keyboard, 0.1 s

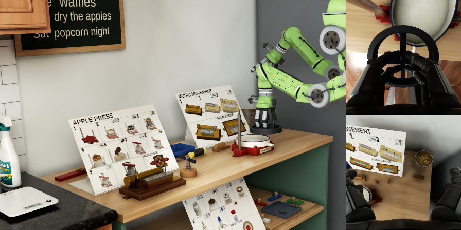R 457 257 2435, -52 77 37, 59 0 81, 126, tips 19 -98 129, 18 99 131, -18 98 131, -18 -99 131. L 400 465 2039, -1 100 -4, 69 4 72, 5, tips 18 9 146, 18 -11 146, -18 -11 145, -18 10 145. Base. Camera 592, -1 19 98, 100 4 0

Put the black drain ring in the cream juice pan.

R> w1 L> a8 f7 w18 x5
